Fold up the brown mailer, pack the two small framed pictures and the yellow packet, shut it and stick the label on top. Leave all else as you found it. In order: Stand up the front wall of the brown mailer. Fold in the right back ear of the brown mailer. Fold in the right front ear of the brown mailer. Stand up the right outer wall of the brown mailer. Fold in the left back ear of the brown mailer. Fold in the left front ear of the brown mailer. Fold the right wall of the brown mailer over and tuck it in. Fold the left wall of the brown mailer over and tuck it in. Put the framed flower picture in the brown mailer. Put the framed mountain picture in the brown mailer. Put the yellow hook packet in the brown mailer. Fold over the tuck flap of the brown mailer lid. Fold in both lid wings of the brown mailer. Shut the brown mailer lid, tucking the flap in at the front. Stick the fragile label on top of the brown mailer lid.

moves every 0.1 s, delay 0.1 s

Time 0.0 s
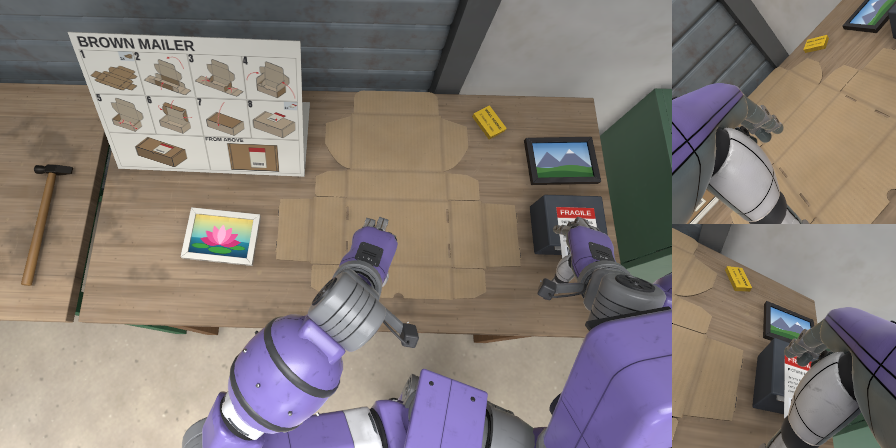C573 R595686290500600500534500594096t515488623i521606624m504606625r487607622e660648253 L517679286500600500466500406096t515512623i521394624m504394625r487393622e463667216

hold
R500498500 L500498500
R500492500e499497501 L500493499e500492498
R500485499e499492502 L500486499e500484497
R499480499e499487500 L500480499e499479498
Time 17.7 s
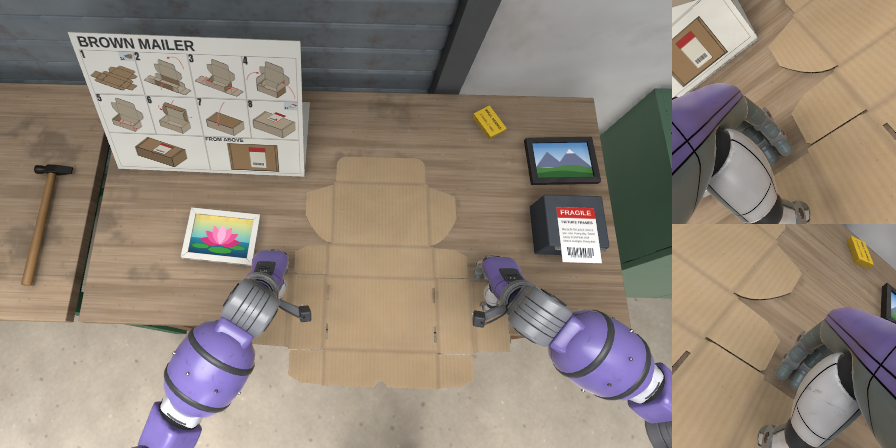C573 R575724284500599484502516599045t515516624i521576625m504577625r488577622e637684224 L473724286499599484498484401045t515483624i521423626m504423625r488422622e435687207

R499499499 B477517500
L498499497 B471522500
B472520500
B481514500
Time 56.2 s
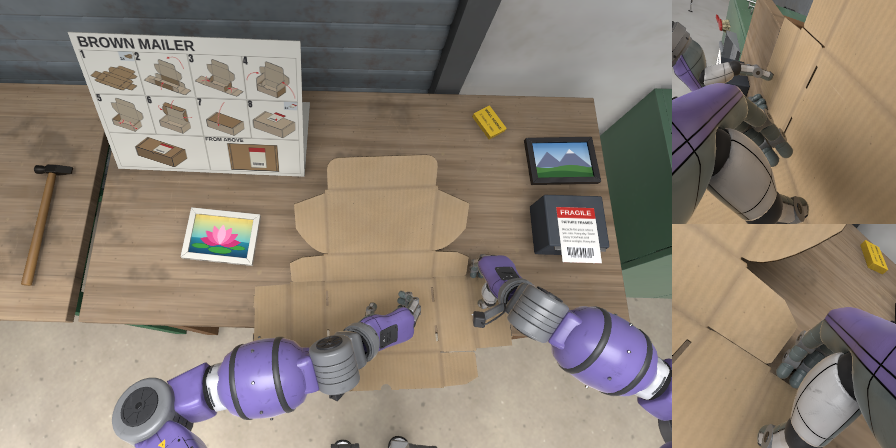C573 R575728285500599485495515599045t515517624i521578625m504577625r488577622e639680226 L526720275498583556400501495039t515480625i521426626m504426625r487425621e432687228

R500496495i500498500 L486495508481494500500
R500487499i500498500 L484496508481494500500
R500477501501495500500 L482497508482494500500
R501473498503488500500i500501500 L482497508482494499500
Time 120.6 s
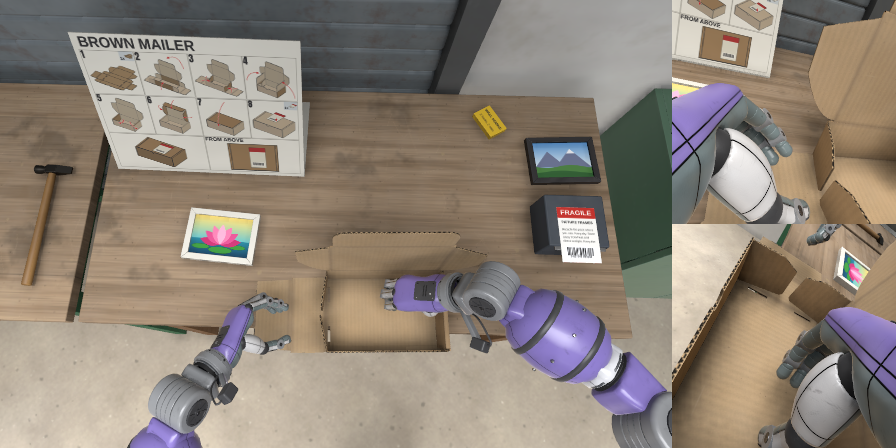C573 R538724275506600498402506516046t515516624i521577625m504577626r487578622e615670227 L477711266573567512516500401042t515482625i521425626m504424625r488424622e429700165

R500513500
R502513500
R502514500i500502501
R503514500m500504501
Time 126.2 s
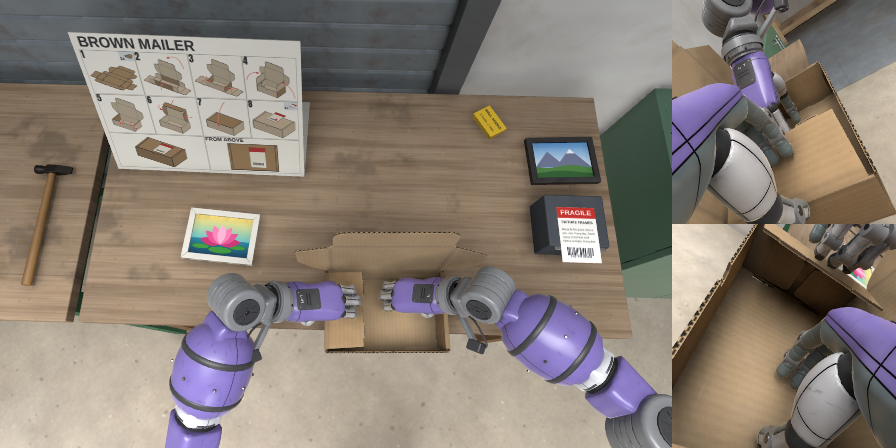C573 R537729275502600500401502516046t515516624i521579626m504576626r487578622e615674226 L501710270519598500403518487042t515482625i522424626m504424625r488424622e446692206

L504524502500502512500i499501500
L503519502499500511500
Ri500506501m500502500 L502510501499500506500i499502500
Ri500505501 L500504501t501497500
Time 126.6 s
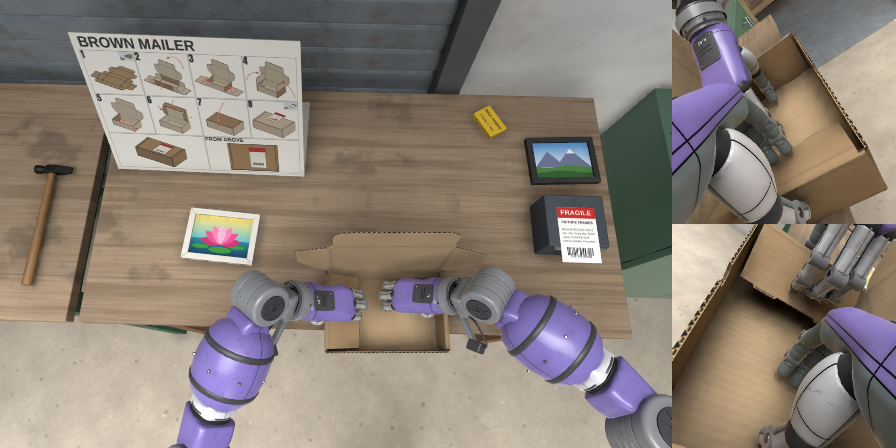C573 R537729275502600500401502516046t515516624i521579625m504576625r487578622e615674226 L502719271505600501400505492044t515484625i521424626m504424625r488424622e449692207

Rm500502501
hold
Ri500504502 Lt501496499
L500503502501499500500t500498499i500506499r500505500
L499505502502499500500t500499500i500506500
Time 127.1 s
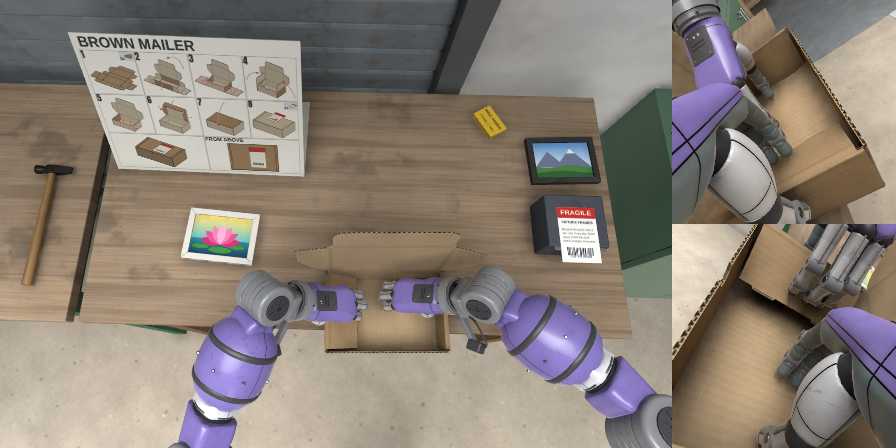C573 R537729275502600500401502516046t515516624i521579625m504577625r487578622e615674226 L502720270503600500400503493044t515483625i521425626m504424625r488424622e449692208

Ri500504501 L498507502503500500500i500503500r500505500
L498507503504500500500t501492499i500503499m500502499r500503500
Rm499501500 L497507503505500500500t501491499
Ri500503500 L497507503505500500500t501491499i500503500m500503500r500502500
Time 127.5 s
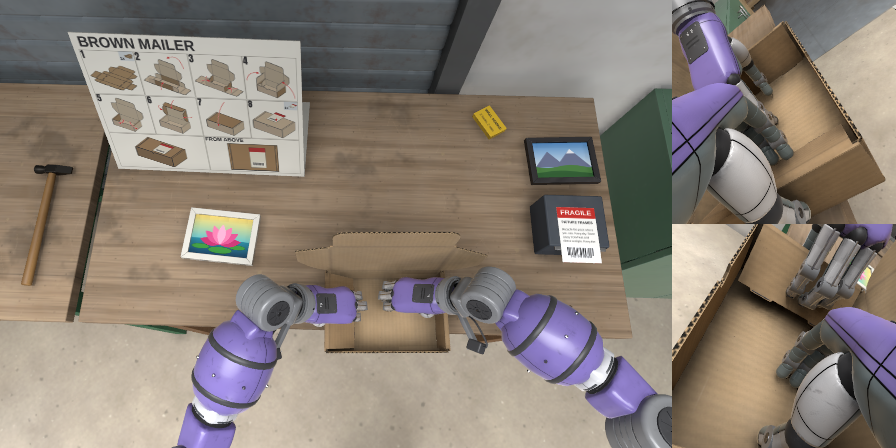C573 R537729275502600500401502516047t515516624i521578626m504578626r487578622e615674226 L502721271503600505400503493041t515483624i521429625m504425625r488429622e448693206

L498506503505499500500i500504500m500502500
L498504502506499500500t500492499i500505500m500502500r500502500
L498503501506500500500t500491499i500506499m500503500r500503500
L497503501506500500500t500490499i500507499m500503500
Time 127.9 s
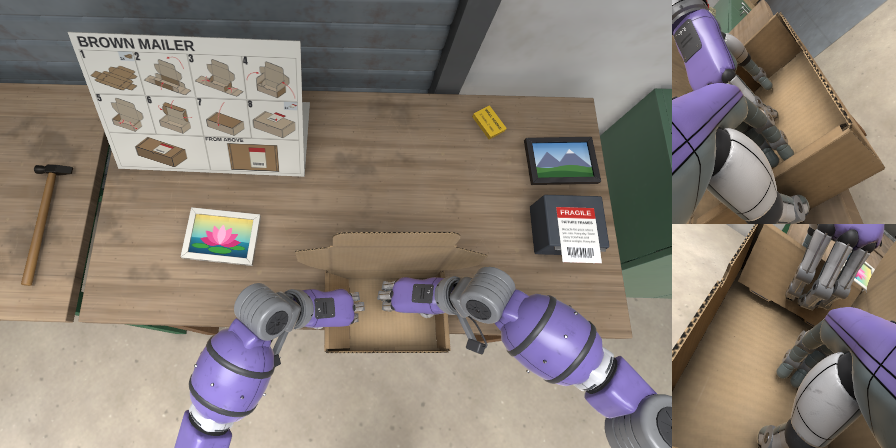C573 R537729275502600500401502516046t515516624i521578625m504578625r487578622e615674226 L501723271502599513400503492034t516478624i521430625m504427625r488431622e446695203

L497503502506500500500t500489498i500507498m500503499r500502500
Ri500502500 L497502502506500500500t500488497i499509498m500503499r500502500
L498502502506499500500t500488497i499509498m500504499r500503500
Ri501502501m501500500 L498502501506499500500t500488497i499509498
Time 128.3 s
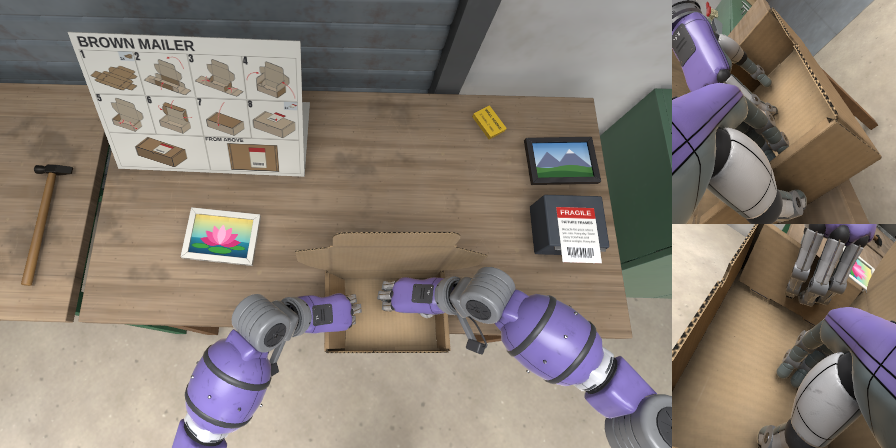C573 R537729275502600500401502516046t515516624i521578625m504578625r487578622e615674226 L500724271502597522400503493026t516473623i521433625m504431624r488434622e444696200

L498501501506500500500t500488497i500508498m500503500
L498502502506500500500t500488497i500509498m500502500r500502500
Rm500500501 L498502502506500500500t500487497i500510498m500503500
Ri500501501 L497502502507500501500t500486496i499512497r500503499
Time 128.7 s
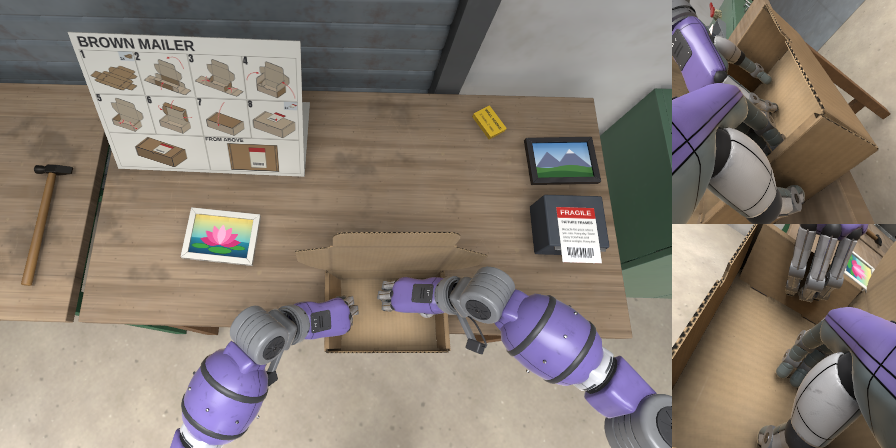C573 R537729275502600500401502516046t515516624i521578625m504578625r487578622e615674226 L499724271501595531400503493020t516470623i521435625m504435624r488436622e442697196

L497503502505500501500t500486496m500503499r500505498
Lt500486496i499514496m500504499
Lr500503499
hold
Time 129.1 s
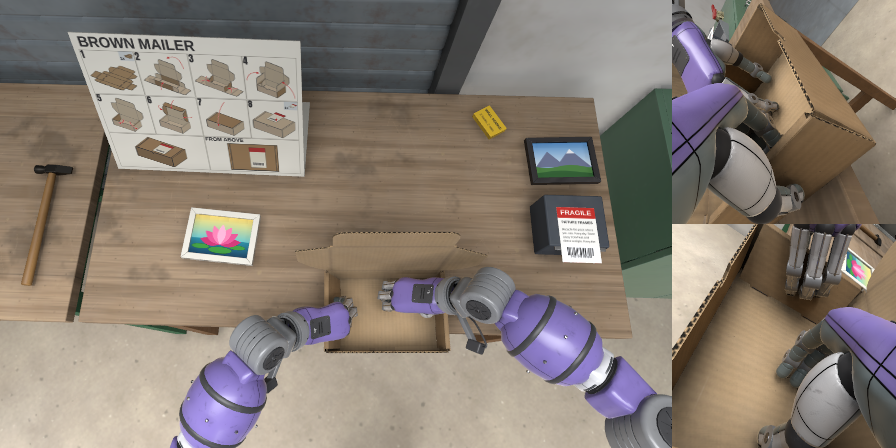C573 R537729275502600500401502516046t515516624i521578625m504578625r487578622e615674226 L499724271501593537400503494018t516469623i521436625m504436624r487438621e440698194

Ri500501501m499500500
L498503503501499500500
Ri500500501 L497503503502499500500
L497503503502500500500
L497503503502500501500
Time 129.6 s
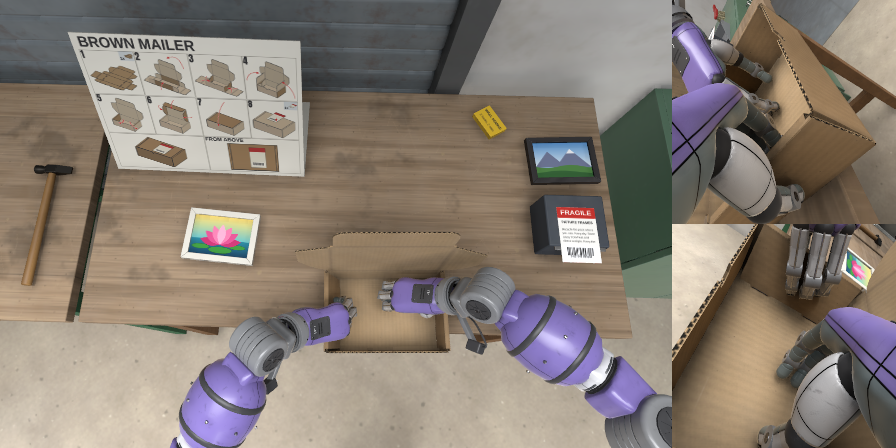C573 R537729275502600500401502516046t515516624i521578626m503577625r487578622e615674226 L499724271501592539400504493018t516469623i521436625m504436624r487438621e440698193

hold
Rm501500500 L497503503501499500500t499486496m500503499
hold
hold
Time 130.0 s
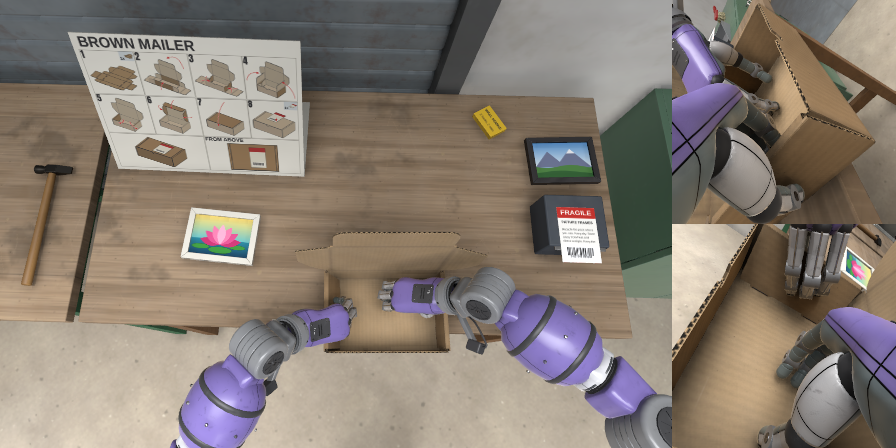C573 R537729275502600500401502516046t515516624i521578626m504577625r487578622e615674226 L499724271501591541400504494017t516469623i521436625m504436624r487438621e439699192

hold
Ri501499500
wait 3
Rm499500500 L497504503505501499500t498487496m500504498
L496506502510502497500
L496507502512502496500
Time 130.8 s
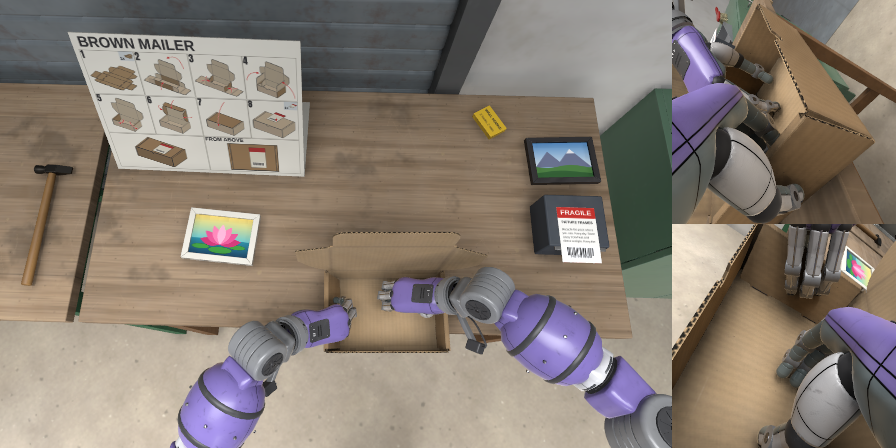C573 R537729275502600500401502516046t515516624i521578625m504577625r487578622e615674226 L499724271502590543400505495017t515469623i521436625m504436624r487438621e439699191

L496508503512503496500
Ri500498501m500501501 L496509503512503496500
L496509503511502497500
L497510504507502498500i500511497r501502500
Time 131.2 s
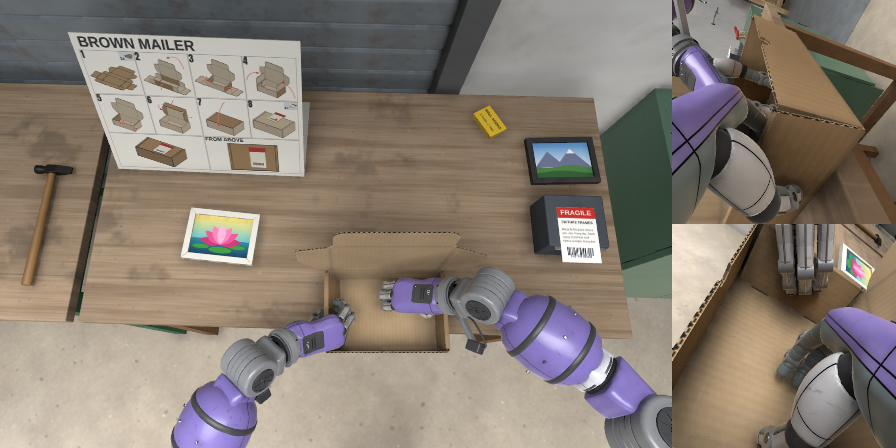C573 R537729275502600500401502517046t515516624i521578625m504577625r487578622e615674226 L498724271510580559401512501017t514468623i521436625m504437624r487439621e436702183

L497512504503501499500
L497513504t501488496i500513496
L497514504500501500500t504486496i500512497m501502500
Ri501497501 L498515504
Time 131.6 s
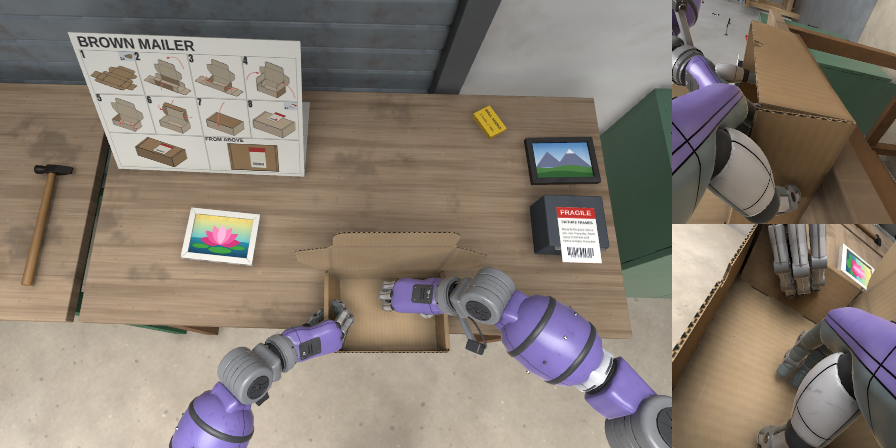C573 R537729275502600500401502517046t515516624i521578625m504577625r487578622e615674226 L498725271514575565401515504017t513468623i521435625m504436624r488439622e436703179

L498516504499501500500
L498516504
Rm501501500
hold
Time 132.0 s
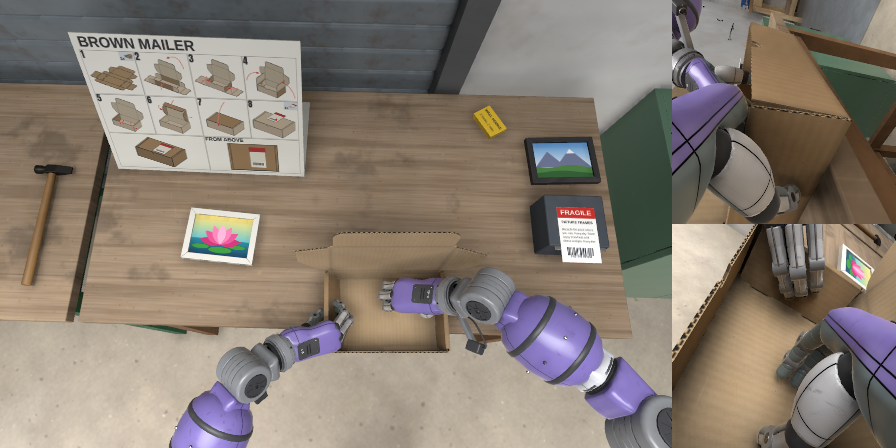C573 R537729275502600500401502517046t515516624i521578626m504577626r487578622e615674226 L498726271516573566402517506018t513468622i521434626m504435624r488438622e436704179

Ri501497500
Lt504482494i500515495m500504498r500504499
Rm499500500 L498511504496499502500t506471488i499522492m500508497r500505498
Rm499499500 L498509504495498503500t506470487i499523492
L498507504495498503500t506469486m500509497
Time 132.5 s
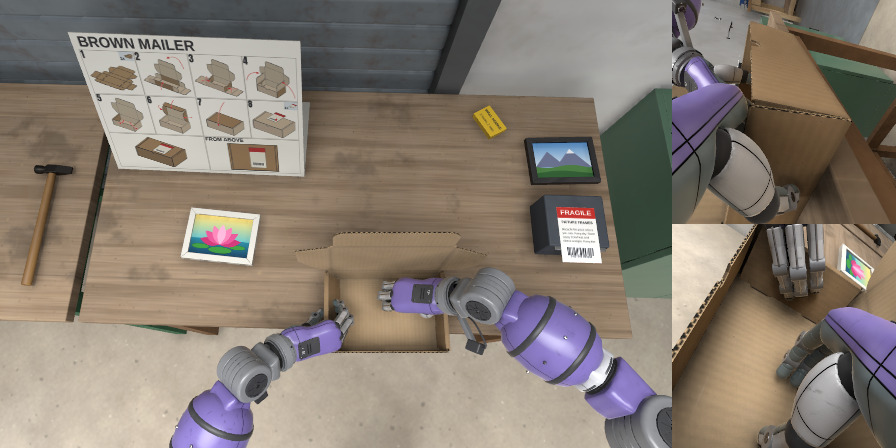C573 R537729275502600500401502517046t515516624i521578625m504578625r487578622e615674226 L498726271515575564401516505017t512467622i520434625m504436624r487439621e436704179

L498504504495498503500
L498502504495497503500
L498501504496497503500
L498501504
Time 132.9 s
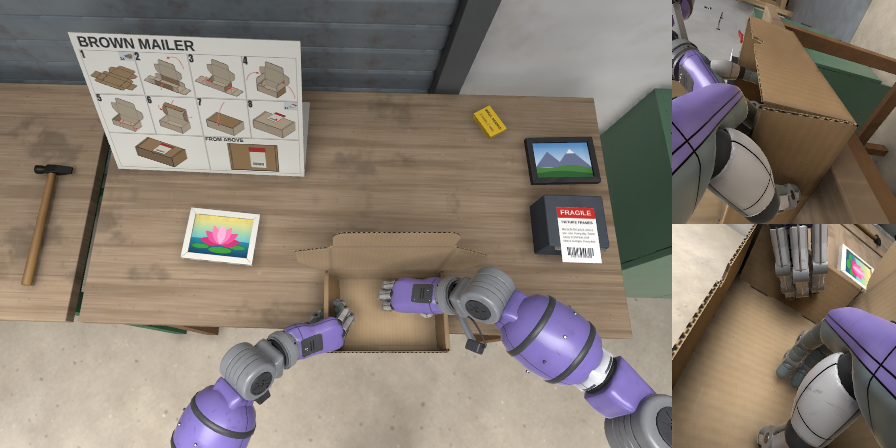C573 R537729275502600500401502517046t515516624i521577625m504577625r487578622e615674226 L498726271511579560401512501017t513467623i520435625m504436624r487439621e436702181

Ri500497500
hold
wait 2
Rm500501500 L497502503499501497500
L496502503499503494500
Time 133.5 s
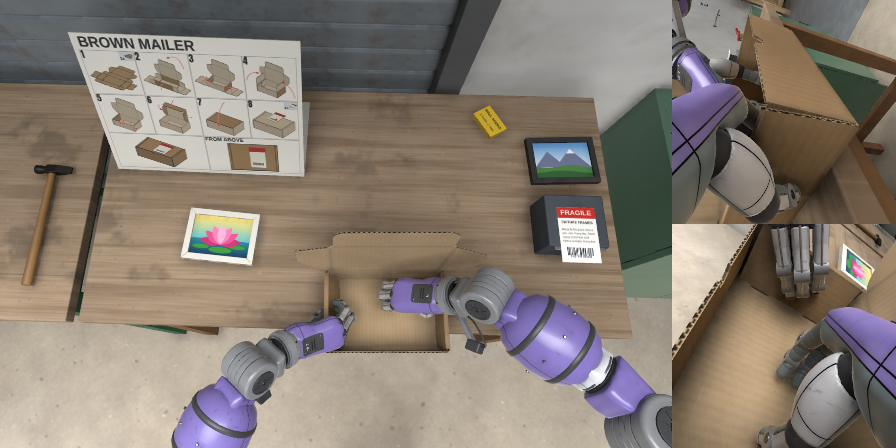C573 R537729275502600500401502516046t515516624i521577625m504577625r487578622e615674226 L498725271510580560401512501017t513468623i520435625m504437624r487439621e436702182

L496501503500504493500
L497501503500504493500
L498501503500504493500
Rm501501501 L498500503500504493500
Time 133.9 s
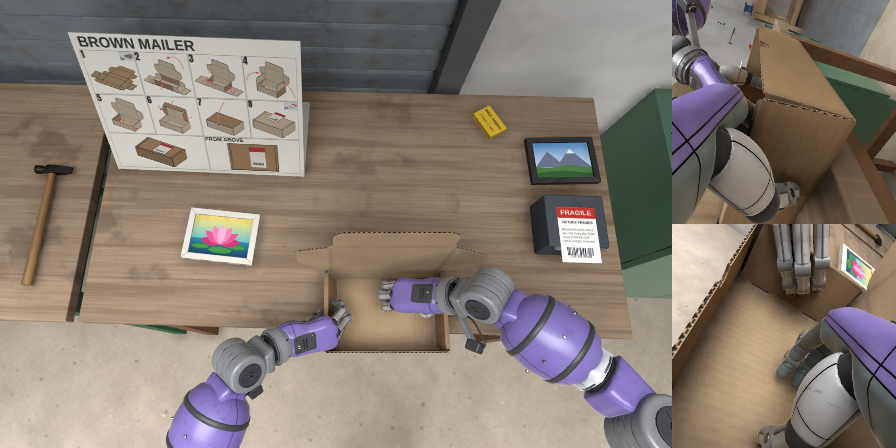C573 R537729275502600500401502516045t515516624i521577625m504577625r487578622e615674226 L498726271521578559402521507012t513465622i520438625m504438623r487439621e437703181

L499500502500502495500
Ri500499501 L501500502t504473487i500515494m500507498r501505498e499499500
Rm500502501 Lr501506498
hold
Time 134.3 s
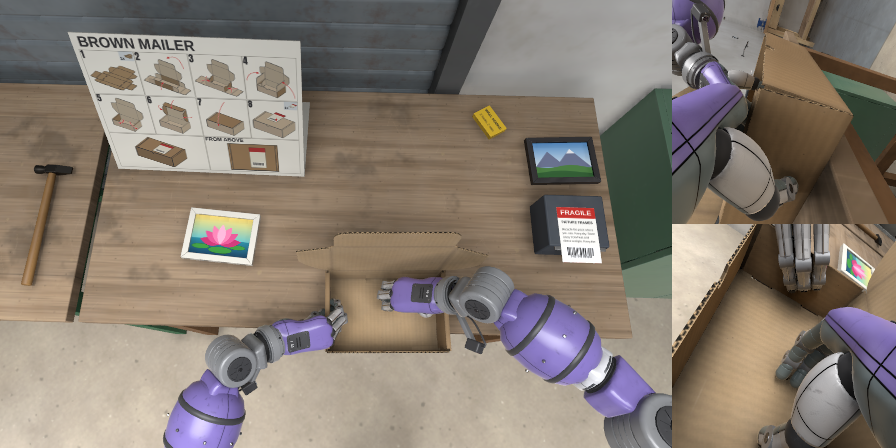C573 R537729275502600500401502516045t515516624i521576625m504577625r487578622e615674226 L497726272528576558404527511004t514461621i520443624m504441623r488440621e437704181

Ri500500501
hold
Rm500502501
hold
Ri500501501
L502501502500499501500
L502503502500497503500
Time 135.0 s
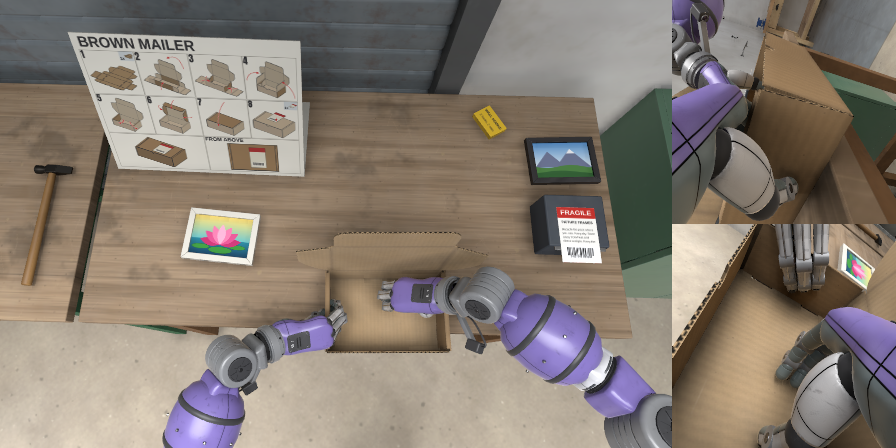C573 R537729275502600500401502516045t515516624i521576625m504577625r487578622e615674226 L497726272527576558404526510004t514462621i519444624m504442623r488440621e437703181

Rm500502501 L502505502501496505500
Ri500501501 L502506502501496505500
Ri500502501m500502501 L503508502500496505500t504474487m501507497
L503509502499495505500
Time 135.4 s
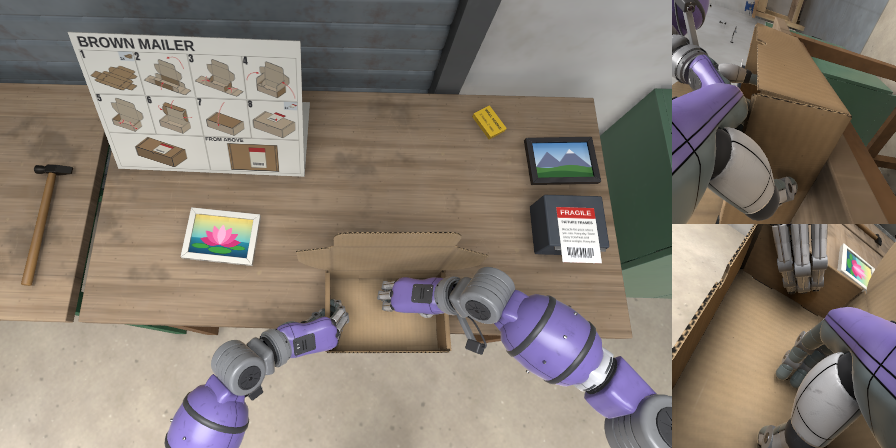C573 R537729275502600500401502517045t515516624i521576625m504577625r487578622e615674226 L497726272518577561402519506003t513461621i519444624m504442623r488440621e436702180

L502510502499495505500
L502511502500496505500
L502511502499498504500
Ri500502501 Lt507473487i501517493m500506498r500503499
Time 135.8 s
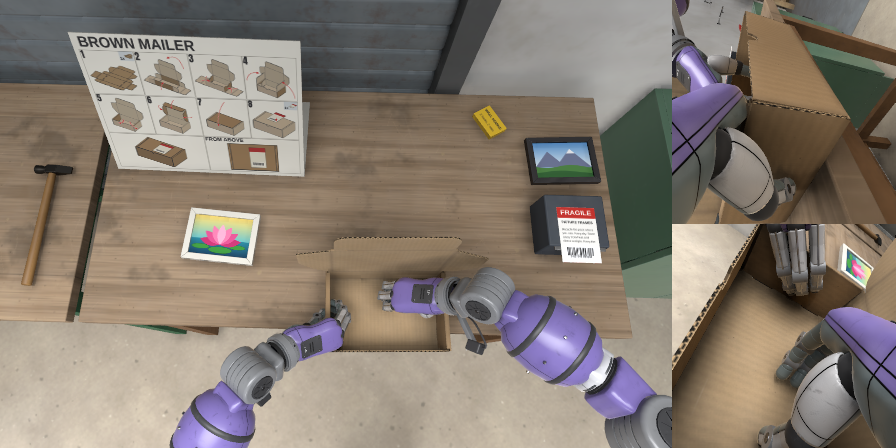C573 R537729275502600500401502517046t515516624i521577626m504578625r487578622e615674226 L497726271509577563401512499003t512461621i519444624m504442623r488440621e435702180

hold
hold
R503508499 L501508503491499501500
R502500499499500497500i500503500 L501505503484498502500
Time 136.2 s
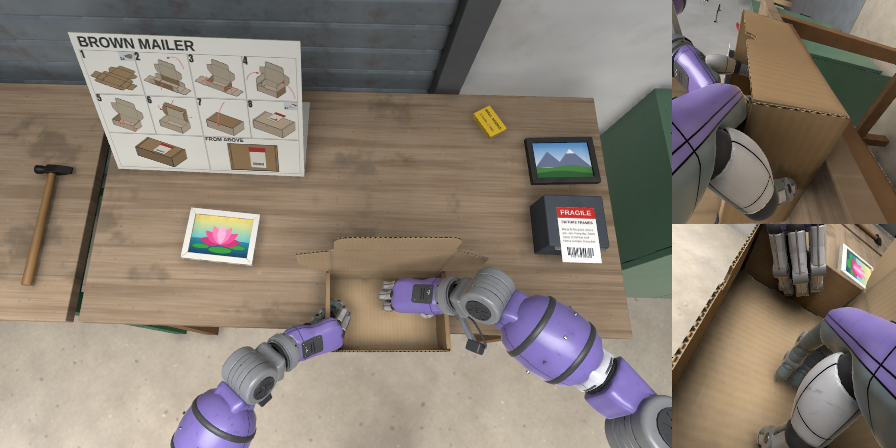C573 R537729275503600500401502517046t515516624i521577626m504578626r487578622e615674226 L497726272508578562401511499003t512461621i523444624m504442623r488440621e435702180

R501493500500500498500i501502500 L502502503481498503500
R500486500501500500500m501500499 L502500503481498503500
R499482500i500499499m500499499 L501498502481498503500
R499483501i500498499m500498499 L500497503483498503500
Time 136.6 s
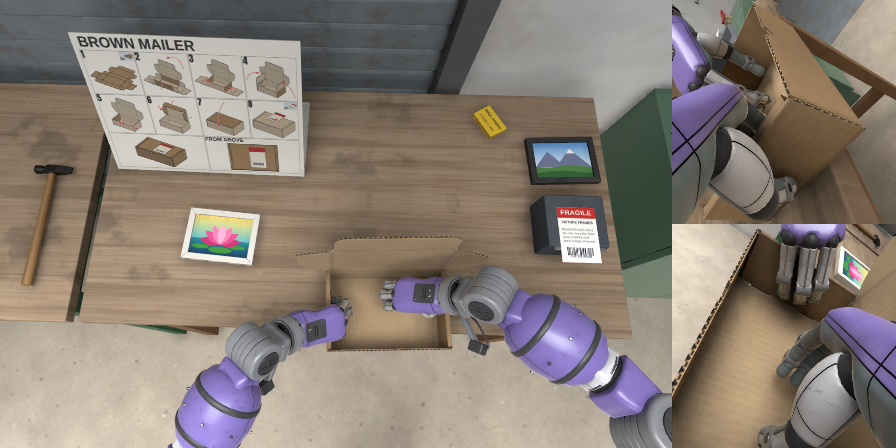C573 R538724275503600501401503517048t515516624i521579626m504579626r487578622e616672226 L498726272503592540400506494003t513461621i523443625m504442623r488440621e438699190

R499482505 L500497513489499502500
R500481509 L500500523
R500480512500500501500e494487505 L501501528499501500500
R500480513 L501502529
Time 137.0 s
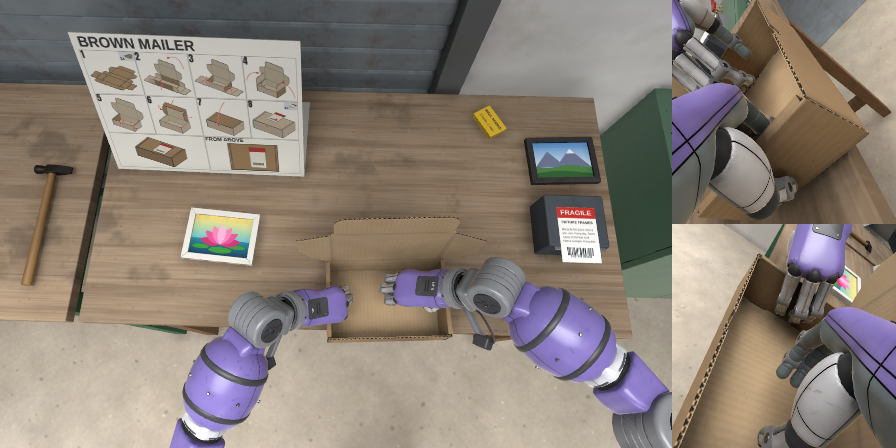C573 R537716278503600501401503517046t515516624i521577625m504577625r487578622e615668227 L498725278501596528400503493003t513461621i523443625m504442623r488440621e444696200

R500481512 L501501528499501500500
R500481511 L501502526
R501480512 L500501522
R500482511 L500501516
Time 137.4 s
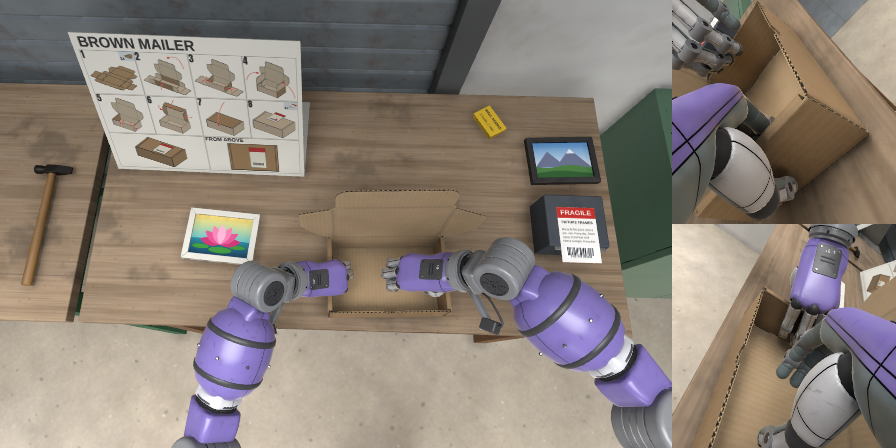C573 R537707283503600501401502517046t515516624i521577625m504577625r487578622e612663229 L498725290502596527400504494003t513461621i523443625m504442623r488440621e452692209

R499490507 L500501509500500500500
Lt504474487i497518491
R500500500
L500501500500500501500
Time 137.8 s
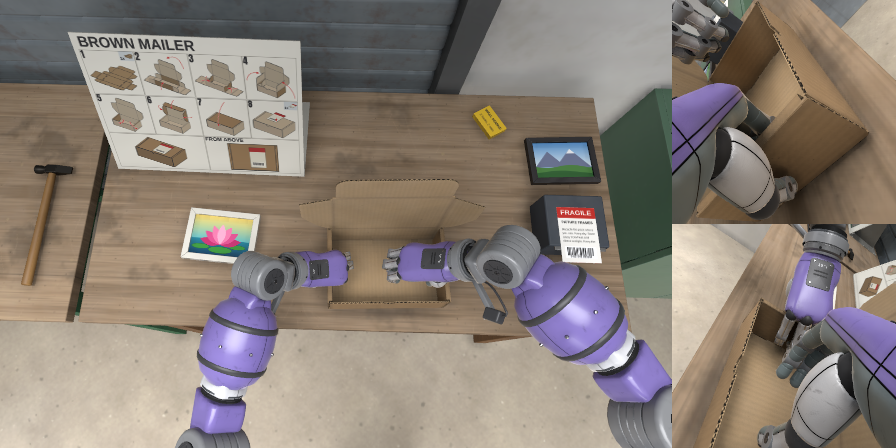C573 R537703285503600501401503517046t515516624i521577625m504577625r487578622e609661230 L498725293502596528400504494003t513461621i525443625m504442623r488440621e455690212

hold
Lt502480491i494514493m500505498r500502500
Lt501493498i497504499m500502500r500501500
Lt500501500i501500500m500499500r500499500
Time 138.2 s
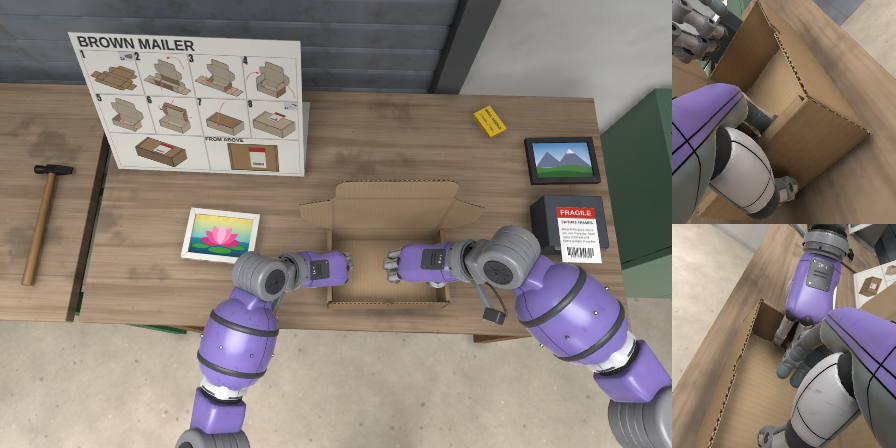C573 R537703285503600501401503517046t515516624i521577625m504577625r487578622e610661230 L498725293501596528400503494003t513461621i526444624m504442623r488440621e454690212

Li501499500r500498500
Lt500501500i502498500m500498500r500498500
Lt500501500i501498500m500497500r500497500
Lt501506501i501492500m500493501r500494500
